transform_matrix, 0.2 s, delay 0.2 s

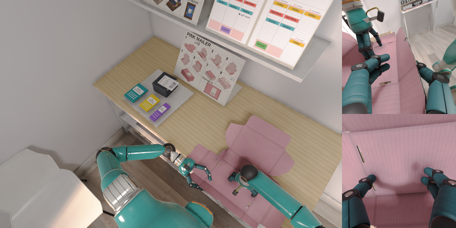R 431 -47 18, 7 0 -100, 3 100 1, 102, tips 0 -60 145, 12 61 145, -12 57 147. L 326 97 50, 3 -95 -31, -94 8 -33, 44, tips 0 33 146, 12 -28 147, -12 -28 146. Base. Camera 33 -82 1190, 36 42 -84, 66 -75 -9
right matrix: -0.997 0.031 0.074 0.431 0.031 1.000 0.004 -0.047 -0.074 0.006 -0.997 0.018; gripper: 0.102; thumb: 0.000 -0.060 0.145; index: 0.012 0.061 0.145; middle: -0.012 0.057 0.147
left matrix: -0.338 -0.940 0.032 0.326 -0.303 0.077 -0.950 0.097 0.891 -0.331 -0.311 0.050; gripper: 0.044; thumb: 0.000 0.033 0.146; index: 0.012 -0.028 0.147; middle: -0.012 -0.028 0.146
base: 0.000 0.000 0.000

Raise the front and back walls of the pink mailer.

right matrix: -0.996 0.036 0.076 0.432 0.035 0.999 -0.022 -0.050 -0.077 -0.020 -0.997 0.003; gripper: 0.099; thumb: 0.000 -0.058 0.145; index: 0.012 0.060 0.147
left matrix: -0.182 -0.977 -0.115 0.382 -0.380 0.178 -0.908 0.091 0.907 -0.122 -0.403 0.056; gripper: 0.027; thumb: 0.000 0.025 0.145; index: 0.012 -0.027 0.147
